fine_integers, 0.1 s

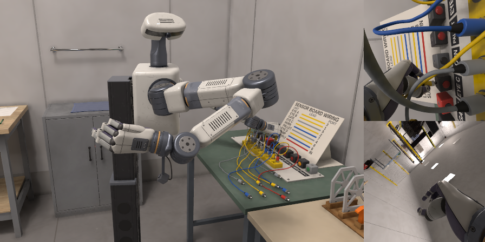R -99 -525 453, -76 60 25, -60 -79 8, 12, tips 15 28 125, 15 66 125, 6 44 74, -10 40 66, -22 39 59. L 737 406 85, 44 66 -61, -86 50 -9, 3, tips 14 -33 125, 16 -57 127, 6 -45 63, -10 -43 56, -22 -42 51. Base. Camera 58 -1311 710, 6 96 -29, 100 -7 0
-9909,-52458,45286,-15665,6161,20837,1212,1513,2771,12460,1520,6589,12531,648,4377,7382,-999,4045,6620,-2162,3880,5907,73707,40552,8493,-11773,19393,4638,329,1360,-3272,12505,1571,-5719,12658,636,-4484,6288,-997,-4306,5558,-2194,-4171,5102,0,0,0

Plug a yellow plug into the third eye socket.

-9911,-52457,45283,-15664,6164,20838,1239,1500,2808,12469,1516,6583,12533,642,4387,7403,-1001,4048,6582,-2127,3898,5918,73646,40608,8167,-11762,19396,4640,0,1521,-4446,12170,1750,-4489,12262,633,-4487,6282,-1021,-4292,5581,-2148,-4134,5131,-6,14,0
